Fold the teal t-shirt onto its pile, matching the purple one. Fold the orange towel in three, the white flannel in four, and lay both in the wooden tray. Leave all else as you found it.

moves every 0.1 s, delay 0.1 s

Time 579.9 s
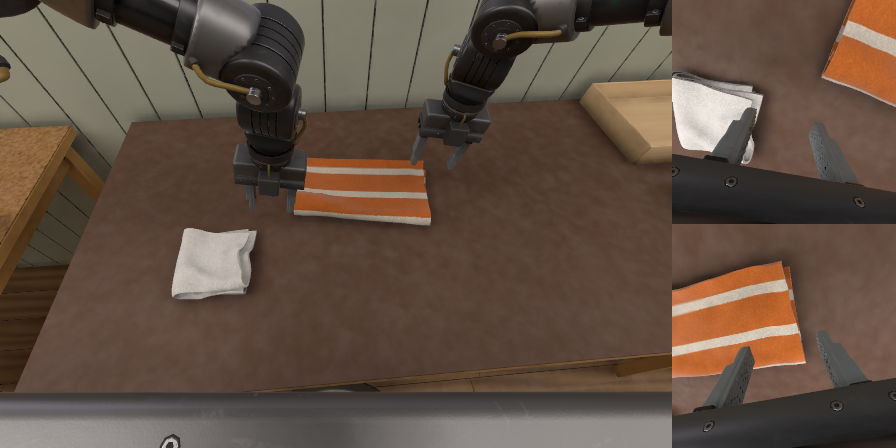C556 R549620366490599501599510495066e595525324 L471621343489599499599511502061e430518325 E500556

R496506500500501501500 L513498534501503487500
R495506499 L514501531501503490500
R496506499 L514503529500502493505
R496506499 L516505528500503494500
R496506500500501501503 L517507528500503495500e516510504
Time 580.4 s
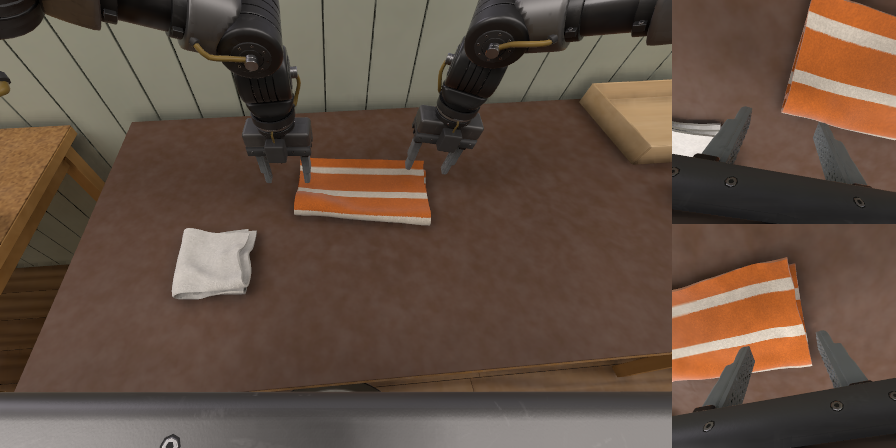C556 R547623366489599501599511495066e595527325 L477621358505600499600495498066e428522326 E500556

R496505500 L516508525500503496500e517511504
R497504499 L515508521500502496500e515512504
R497503499 L512507516501501497500
L508505512501501498503
R499501500
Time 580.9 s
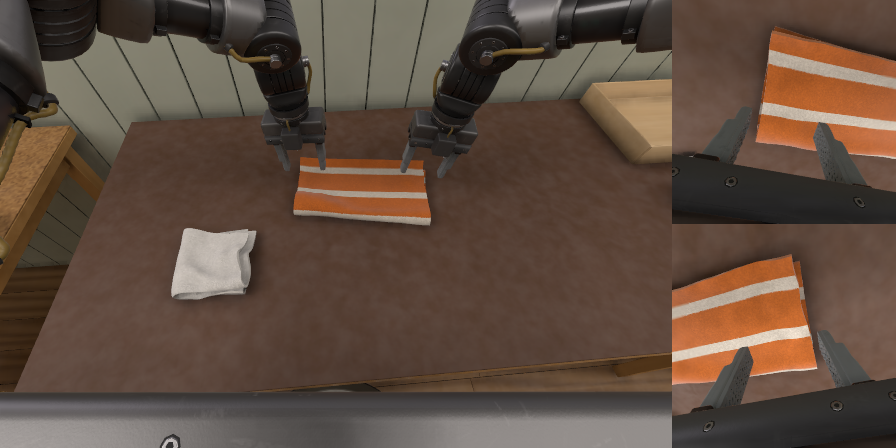C556 R545625365488599501599512494069e594529326 L484625369511599499599489494066e435528328 E500556

L501500502500500499500
hold
L500500500
hold
hold
hold
